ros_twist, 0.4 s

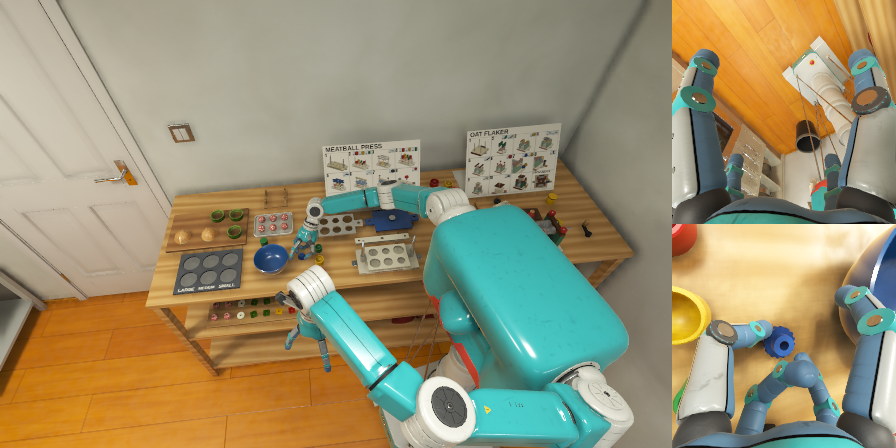R 430 -573 22, 42 26 -87, 53 -85 0, 33, tips 0 -23 123, 61 0 123, 0 23 123, 17 0 79. L 468 -40 417, 0 0 -100, -1 -100 0, 126, tips 0 73 123, 73 0 123, 0 -73 123, -73 0 123. Base. Camera 500 306 1211, -16 -63 -76, -96 29 -4

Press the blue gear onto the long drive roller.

right_twist: {linear: {x: 0.001, y: 0.001, z: -0.002}, angular: {x: 0.00, y: 0.01, z: -0.01}}
right_gripper: {position: 0.030}
right_thumb: {thumb_x: 0.000, thumb_y: 0.010, thumb_z: 0.000}
right_index: {index_x: 0.000, index_y: 0.000, index_z: 0.000}
right_middle: {middle_x: 0.000, middle_y: -0.011, middle_z: 0.000}
right_ring: {ring_x: 0.000, ring_y: 0.000, ring_z: 0.000}
left_twist: {linear: {x: 0.000, y: 0.000, z: 0.000}, angular: {x: 0.00, y: 0.00, z: 0.00}}
left_gripper: {position: 0.126}
left_thumb: {thumb_x: 0.000, thumb_y: 0.000, thumb_z: 0.000}
left_index: {index_x: 0.000, index_y: 0.000, index_z: 0.000}
left_middle: {middle_x: 0.000, middle_y: 0.000, middle_z: 0.000}
left_ring: {ring_x: 0.000, ring_y: 0.000, ring_z: 0.000}
cmd_vel: {linear: {x: 0.000, y: 0.000}, angular: {z: 0.000}}
